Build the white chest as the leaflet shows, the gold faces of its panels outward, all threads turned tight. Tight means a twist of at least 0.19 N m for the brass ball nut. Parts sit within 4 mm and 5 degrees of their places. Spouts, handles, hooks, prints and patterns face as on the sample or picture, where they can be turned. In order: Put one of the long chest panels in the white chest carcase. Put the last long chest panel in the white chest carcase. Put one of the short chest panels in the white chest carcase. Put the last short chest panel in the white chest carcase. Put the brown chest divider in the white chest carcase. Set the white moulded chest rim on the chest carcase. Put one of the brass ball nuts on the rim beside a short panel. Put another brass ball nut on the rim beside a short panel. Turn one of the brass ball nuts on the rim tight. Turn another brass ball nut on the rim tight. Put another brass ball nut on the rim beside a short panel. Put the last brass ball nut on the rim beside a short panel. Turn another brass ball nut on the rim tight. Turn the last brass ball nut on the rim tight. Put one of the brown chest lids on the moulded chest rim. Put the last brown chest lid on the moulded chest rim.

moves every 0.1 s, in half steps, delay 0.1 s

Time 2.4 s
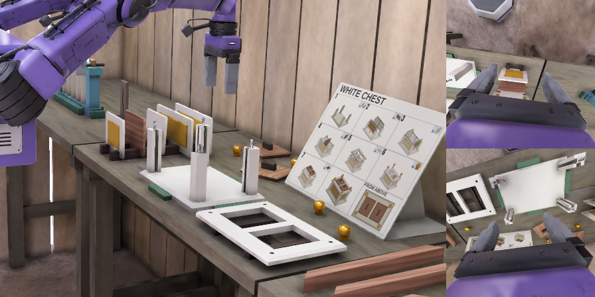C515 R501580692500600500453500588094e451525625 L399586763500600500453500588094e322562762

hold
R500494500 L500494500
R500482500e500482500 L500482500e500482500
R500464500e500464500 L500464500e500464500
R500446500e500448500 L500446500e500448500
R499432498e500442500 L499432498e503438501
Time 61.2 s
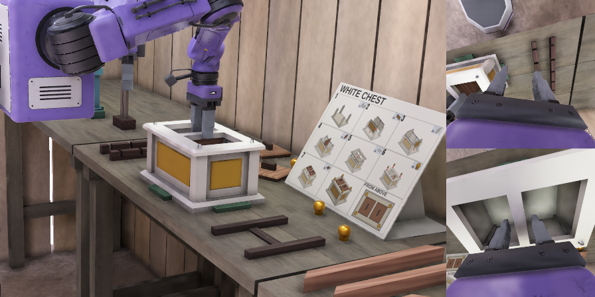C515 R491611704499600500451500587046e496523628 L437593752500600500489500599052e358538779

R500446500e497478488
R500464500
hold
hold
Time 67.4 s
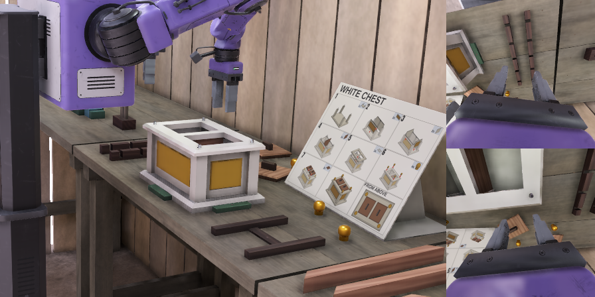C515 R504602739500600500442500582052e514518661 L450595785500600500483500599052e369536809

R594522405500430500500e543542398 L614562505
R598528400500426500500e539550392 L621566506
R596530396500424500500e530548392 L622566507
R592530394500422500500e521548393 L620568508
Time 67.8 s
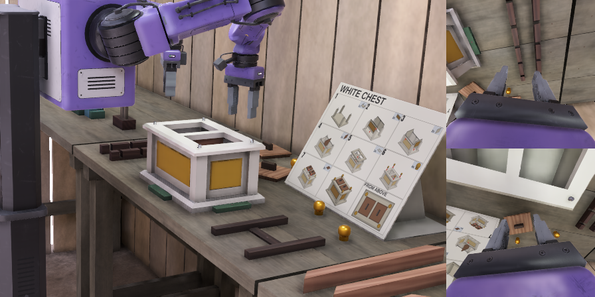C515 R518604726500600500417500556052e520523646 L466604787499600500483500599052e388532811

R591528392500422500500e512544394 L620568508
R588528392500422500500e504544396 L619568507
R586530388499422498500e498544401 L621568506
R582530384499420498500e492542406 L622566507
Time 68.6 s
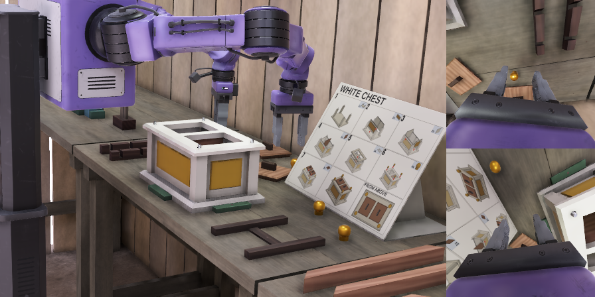C515 R546614690500600500404500473052e521537613 L504626790499600500483500599052e427542800

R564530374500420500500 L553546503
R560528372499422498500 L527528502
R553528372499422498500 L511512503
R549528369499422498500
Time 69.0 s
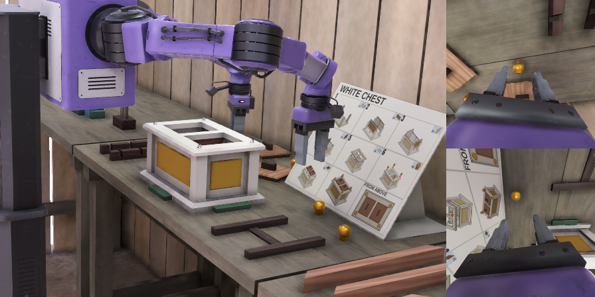C515 R557619670499600501425500434052e516542600 L515634790499600500483500599052e437549793

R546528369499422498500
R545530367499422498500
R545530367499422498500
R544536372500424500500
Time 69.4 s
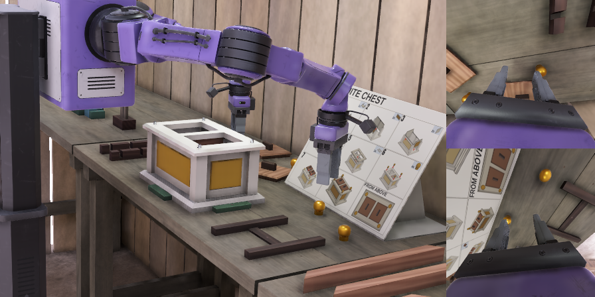C515 R565623649500600500459500409052e510544590 L515635791500600500483500599052e437550792

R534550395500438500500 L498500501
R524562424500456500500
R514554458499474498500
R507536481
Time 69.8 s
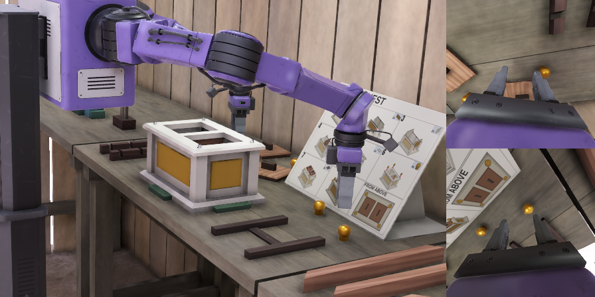C515 R571631631500600501494501400052e507546586 L515635790500600500483500599052e437550792

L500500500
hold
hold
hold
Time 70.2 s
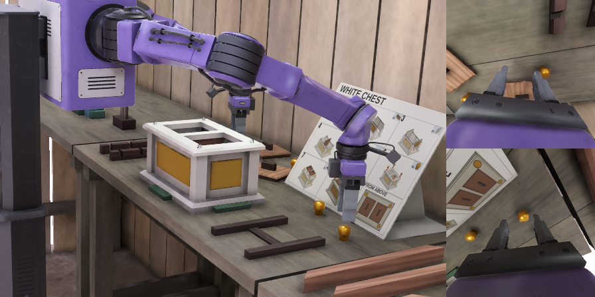C515 R572635629500600500500500400052e507547587 L515635791500600500483500599052e437550792

hold
L498498515
L495494534
L493490561
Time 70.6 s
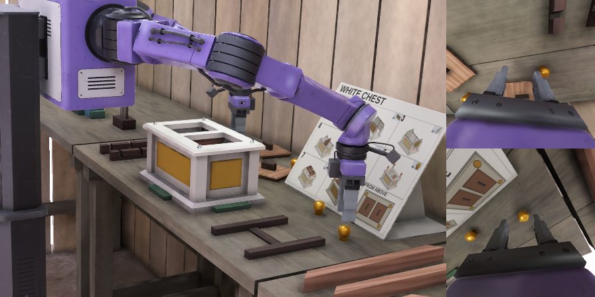C515 R572635629500600500500500400052e507547587 L515635791500600500483500599052e437550792

L490488576e486506511
Re499506498 L489494577e487514510
L490504567
L494510544
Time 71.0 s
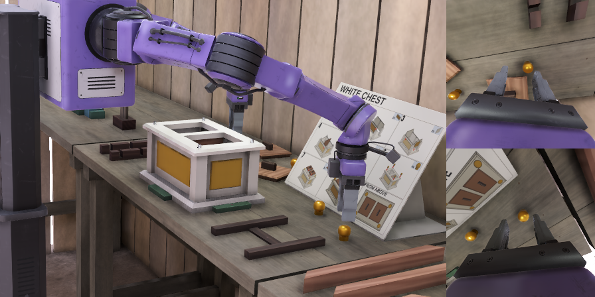C515 R572635629500600500500500400052e507547587 L514633803500600500483500599052e435550794

L497512523
hold
hold
hold
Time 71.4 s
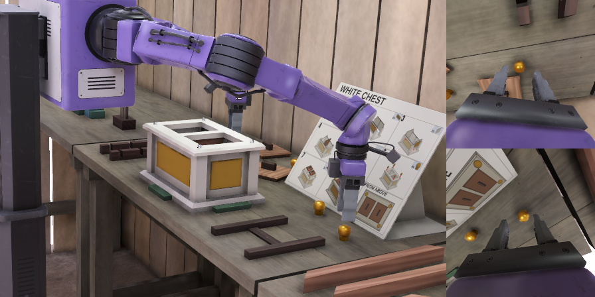C515 R572635629500600500500500400052e507548586 L513635807500600500483500599052e435552794

R497516495 L499518498
R495532489 L501536497
R495550489498500501500 L500554496498498501500
R498558492 L500560496
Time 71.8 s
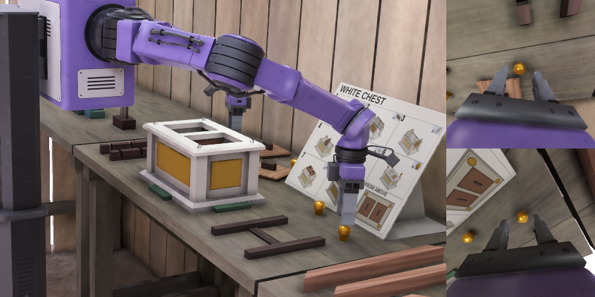C515 R572638628500600500500500400052e507548586 L513638807500600500483500599052e436553793

R500550496 L501550497
R499536498 L499536498
R499520498
hold
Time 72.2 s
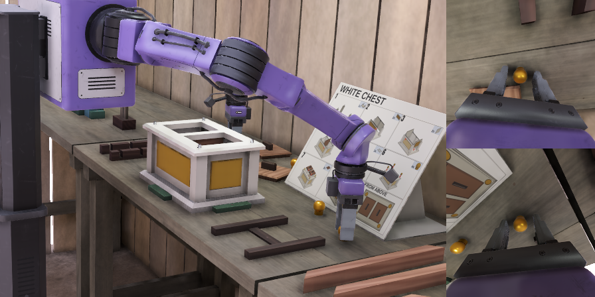C515 R572646627500600499500499400052e509550589 L513646806500600499482500598052e438558790

hold
R500500500500500500468 L500500500500500500468
hold
hold
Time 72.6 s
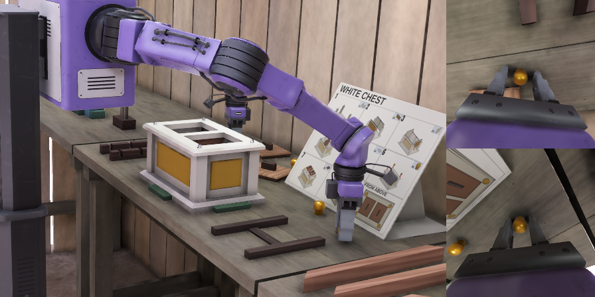C515 R571646627500600500500500400027e509550589 L513646806500600500482500598038e438559790

hold
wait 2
R495476508500494500490 L494478494500498500490
R487452517500486500500 L484456486500492500500
R467432541500462500500 L459438467502478499500e444442558
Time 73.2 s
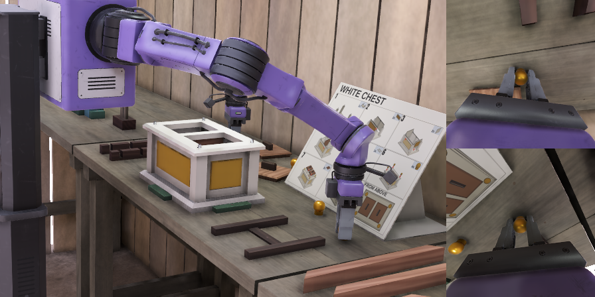C515 R571645628500600499501499400026e509550589 L513645806500600500482500598027e438558790

R445426564500440500500 L429436445500462500500
R427426584500422500500 L406440427500452500500
R421428593501414502500 L398442417498446501500
R420430596501412502500 L397444413497444502500e425434542
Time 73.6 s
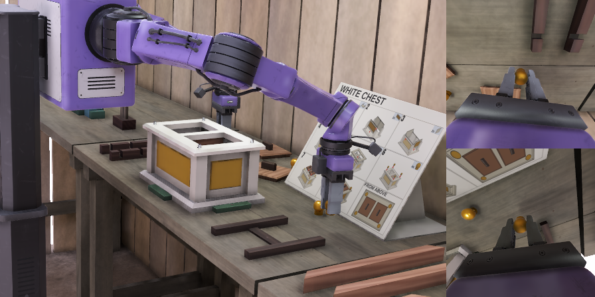C515 R563633638500600500533499406026e506547585 L503635797501600501463500593027e428548800

R420430596501410502500e500494500 L401444411497442502500e428440532
R420428596500410500500 L405444406498442501500e435444524
R418430595500410500500 L408442404498442501500e446444515
R419428597500412500500 L414442398498442501500e459444506
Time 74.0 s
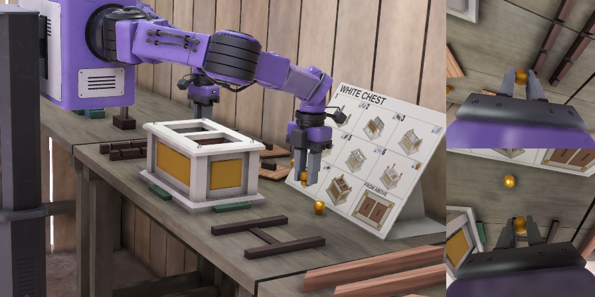C515 R550622653500600500574499433026e506546585 L487626783501600500436501577027e415537806

R420428596500412500500 L419442395499442503500e471442499
R420430596500412500500 L426442391499442503500e486444492
R420430596500410500500 L433442386499442503500e498440485
R420430596499410503500 L438442383498442501500e510440478
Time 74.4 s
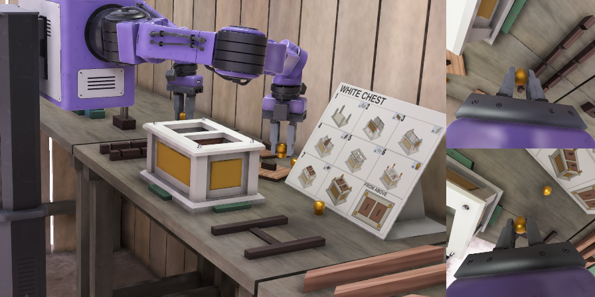C515 R537611669501600500597499477026e509544589 L475617766501600500415501552027e410528806

R421436593498412501500 L444442382498442501500e522436470
R432466580500424500500 L451444378498444501500e534432460
R445500564500440500500 L457444376498444501500e544424445
R466518540501464502500 L459444372498444501500e547400420
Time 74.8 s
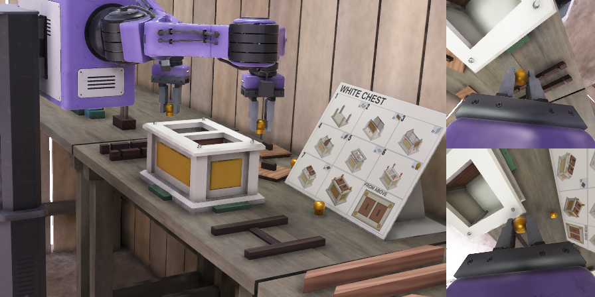C515 R525602683501600500597499523026e515540599 L466607747501600500403501523027e412518802

R484518519501482502500 L460450374498444501500e545380393
R494510506 L466480392498452501500e545380374
L472512416498462501500e541394364
L483526449e531428390
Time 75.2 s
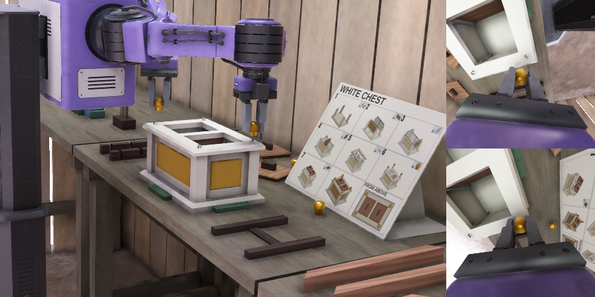C515 R522605687500600500594500535026e518541603 L460601728501600500400501495027e420500787

L493522476498488501500e518458426
L500512493
L502504499500498500500
L500502500
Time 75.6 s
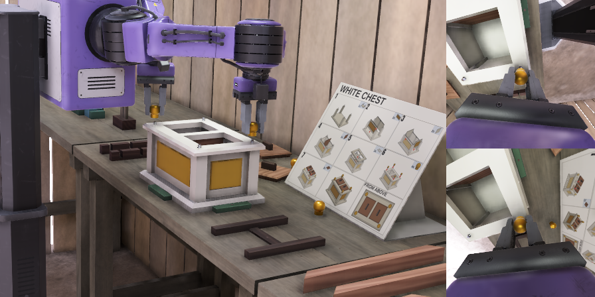C515 R522605687500600500594500535026e518541603 L459604723500600499401500487026e424491773

L500500500
hold
hold
R501506494 L501504497
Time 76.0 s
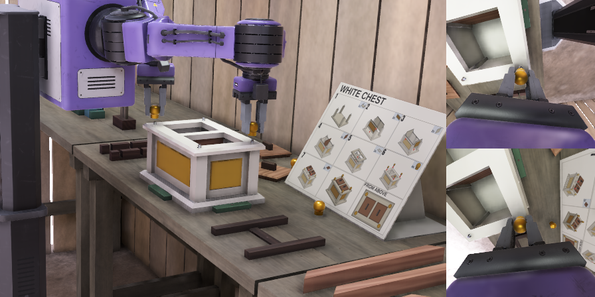C515 R522605687500600500594500535026e518541603 L459605723500600500401500487026e424491772

R501510490 L501510494e511494479
R501514490 L501514494e513492471
R500514493 L501514494e511490468
R500514496 L501512497e508492471
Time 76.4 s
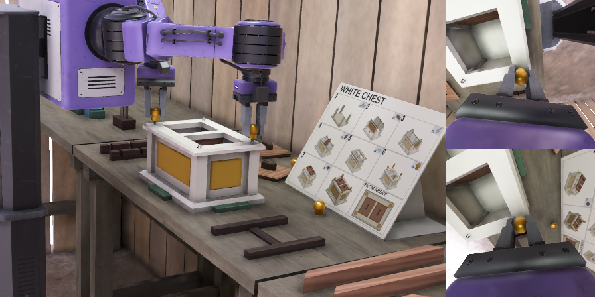C515 R522606686500600500594500535026e517541602 L459606722500600500401500487026e425490770

R500512500500504500500 L500512500500506500500e505492474
R500510500500532500500 L500508500500534500500e503492475
R500506500500566500500 L500506500500568500500e504502495
R500504500501602502500 L500502500500606500500
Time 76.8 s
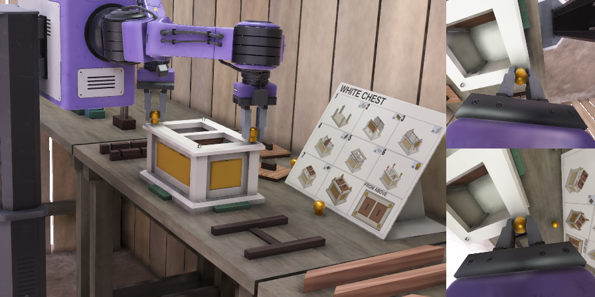C515 R522608685501600500596499527026e517542602 L459608722500600500400500496027e426489766

R500504500501626502500 L502502499500632500500e511540556
R500504500501640502500 L502502499500648500500e513556572
R500504500500648500500 L502502499500654500500e513564574
R500504500500650500500 L502502499500656500500e511566571
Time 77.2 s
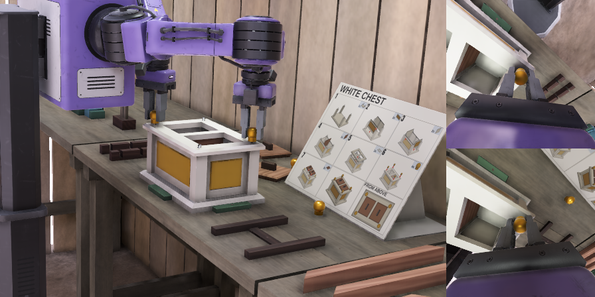C515 R522608685500600500592500461026e517540603 L459608722500600500422500562026e427493772

R500504500500650500500 L502502499500656500500
R500504500500650500500e499488503 L502502499500658500500e509566558
R500504500502650499500 L502502499500658500500
R501504502502650499500 L502502499500656500500e507566550
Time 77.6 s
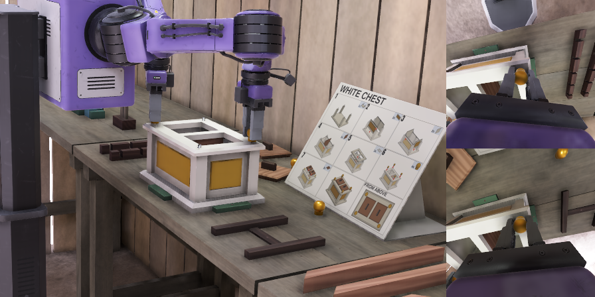C515 R521608685500600500533500406026e517537603 L459608722500600500497500600026e429503782

R503504501502650499500 L501502497499656498500
R502504499502650499500e499484503 L501502497499656498500e502564541
R502504499502650499500 L501502497499658498500e502562534
R502504499502650499500 L501502497499658498500e499562533
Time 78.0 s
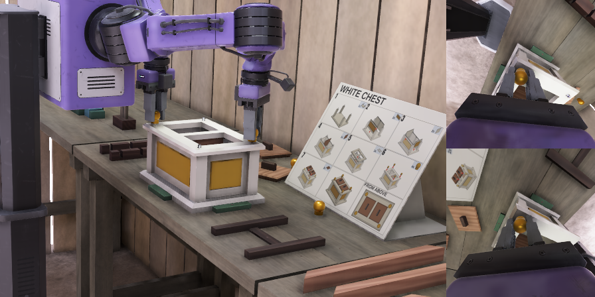C515 R521608686500600500453500412026e517534604 L459608722500600500574500567026e430512789

R502504499502650499500 L501502497499656498500e499560529
R502504499499650498500 L501500497499656498500e498560527
R502504499499650498500 L501500497499656498500
R502504499499650498500e497478507 L501500497499658498500e499558522
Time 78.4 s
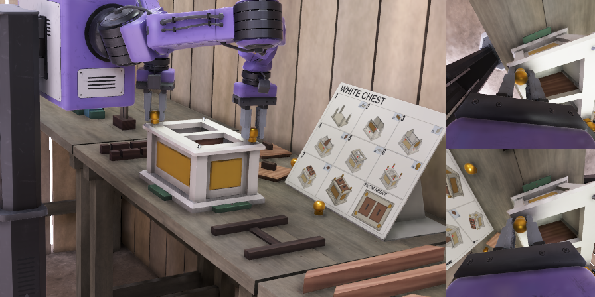C515 R522608686499600500403499474026e517532605 L459608722500600500599500487026e430522794

R502504499499650498500 L501500497499658498500
R501504497499650498500 L501500497499656498500e495560519
R501504497499650498500 L501500497499656498500
R501504497499650498500e496476509 L501500497499656498500e495556515
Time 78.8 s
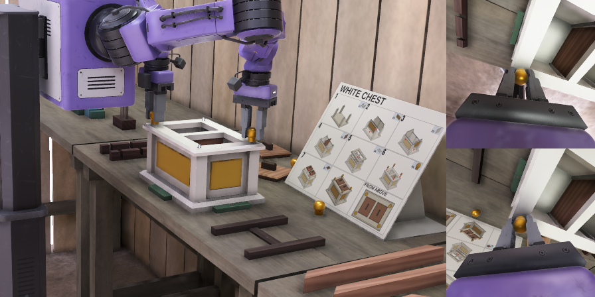C515 R522608686500600500416499554026e517528606 L459608722500600500554500416026e429530797

R501504497499650498500 L502500499500656500500
R501504497499650498500e496474512 L502500499498656501500e497554511
R501504497498650501500 L502500499498656501500
R501504497498650501500e496468517 L502500499498658501500e494556509
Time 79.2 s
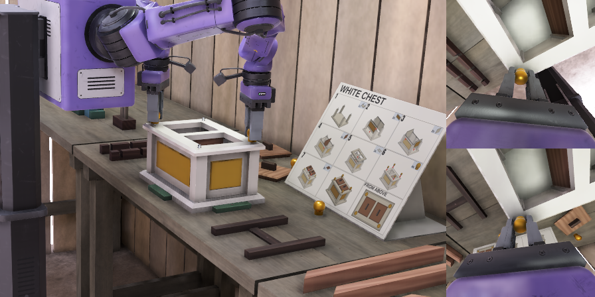C515 R522608686500600501483499598026e516523607 L459608722500600500471500404026e429538799

R499504498498650501500 L502500499498658501500
R499504498498650501500e493466519 L502500499500656500500e489566505
R499504498498646501500 L502500499500652500500
R499504498498626501500e485444533 L502500499500632500500e491556501
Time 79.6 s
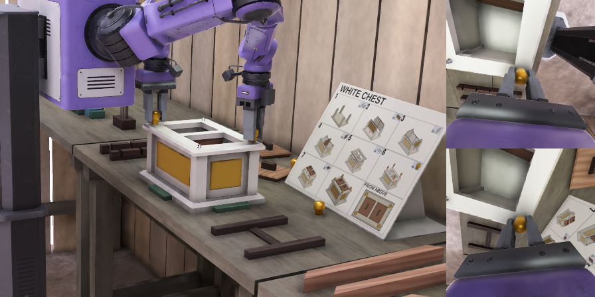C515 R522608685500600500561500579026e515518609 L459608722500600500408500461026e428546800

R497504499498600501500e473416556 L502500499498604501500
R499502498500564500500e472422554 L502500499498566501500
R500502500500534500500
hold
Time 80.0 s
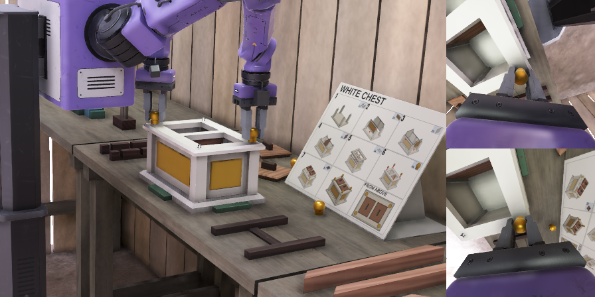C515 R522608685501600500592499538026e512507616 L459608722500600500401500515026e427554800

hold
hold
hold
R500504500500500500511 L502500499500500500511
hold
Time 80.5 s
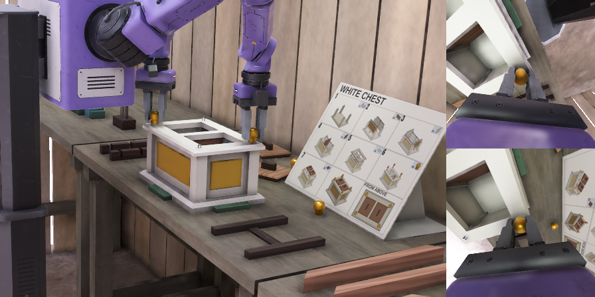C515 R522608685501600500594499535026e510504618 L459608722500600500402500519026e427554800

hold
R500500500
R500498500500482500500e495492508 L498500501500480500500
R500498500500450500500e491482515 L498500501500448500500
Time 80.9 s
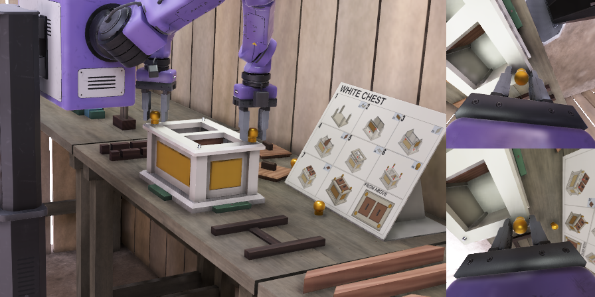C515 R522609685500600500594500535037e510504618 L460608722500600500402500519037e427554799

R500498500498412501500 L498500501500410500500
R500500500498380501500 L500500500500380500500e506460501
R500500500500362500500 L500500500498360501500
R500500500501352502500e521550461 L502500499498350501500e504456500
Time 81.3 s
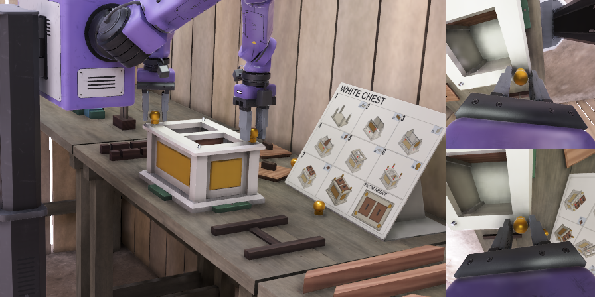C515 R522608685500600500574500568037e510504619 L459608722500600500402500479037e428550800

R500500500500348500500 L502498499500346500500e505458497
R500500500500346500500 L500500500500344500500
R500500500500346500500e515548472 L498500501500344500500e506454494
R500500500500346500500 L498500501500344500500
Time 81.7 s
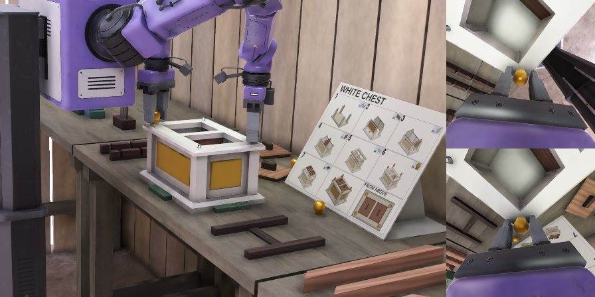C515 R522609685500600500500500600037e513511613 L460608722500600500450500413037e428543799

R500500500500348500500e511544477 L499500498500344500500e505452492
R500500500500348500500 L500498500500344500500
R500500500500346500500e507540481 L500498500500344500500e505454490
R500498500500346500500 L500498500498344501500
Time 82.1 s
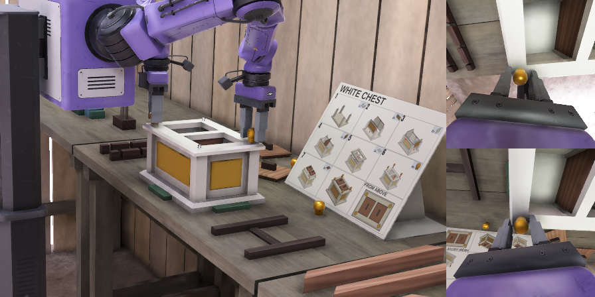C515 R522609685500600500424500565037e515518609 L459608722500600500534500406037e429535798

R500500500500346500500e507536484 L500500500498344501500e503454486
R500500500500346500500 L500500500498344501500
R500500500500346500500e504532488 L500500500501344502500e505450481
R500500500500346500500 L500500500501344502500
